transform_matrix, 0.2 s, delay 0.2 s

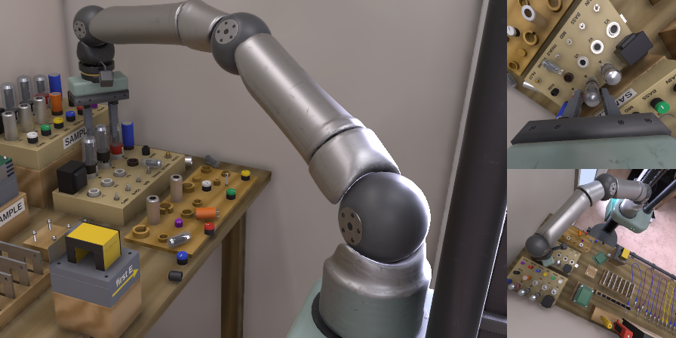R 675 -306 120, 0 0 -100, 64 77 0, 38. Camera -54 745 660, 31 -84 -44, -93 -36 3
matrix: -0.767 0.641 0.001 0.675 0.641 0.767 0.000 -0.306 -0.001 0.001 -1.000 0.120; gripper: 0.038

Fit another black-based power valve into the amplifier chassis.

matrix: -0.768 0.641 0.002 0.675 0.641 0.768 0.000 -0.305 -0.001 0.001 -1.000 0.120; gripper: 0.000
